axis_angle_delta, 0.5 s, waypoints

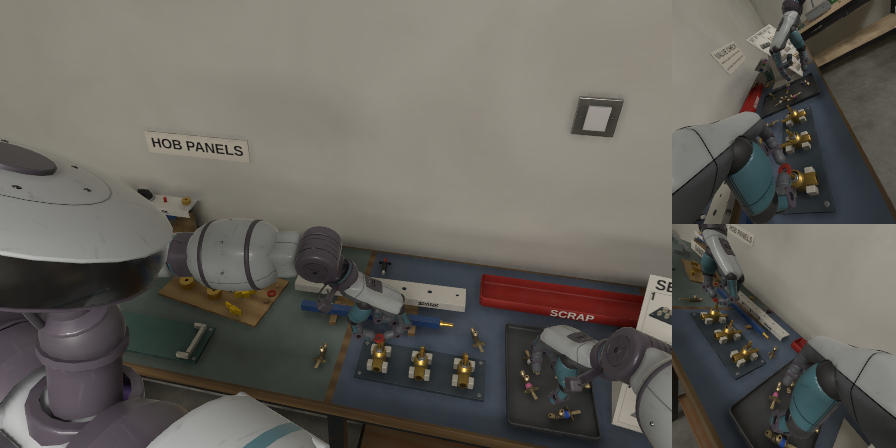R 689 -323 98, 3 12 -99, 70 70 11, 28, tips 21 24 153, 22 91 155, 9 54 93. L 625 2 80, 1 0 -100, -63 77 -1, 6, tips 25 -38 134, 27 -74 136, 9 -55 79. Base. Camera -62 -386 954, 66 47 -59, 56 -83 -3

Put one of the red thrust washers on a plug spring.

right position: 0.0 0.0 0.0; gripper: 2.7; thumb: 0.0 0.1 0.0; index: 0.0 -0.1 0.0; middle: 0.0 0.0 0.0
left position: 0.1 -0.1 -0.9; gripper: 0.0; thumb: 0.1 -0.9 -0.4; index: 0.1 0.9 -0.5; middle: 0.0 0.0 0.0
base: 0.0 0.0 0.0
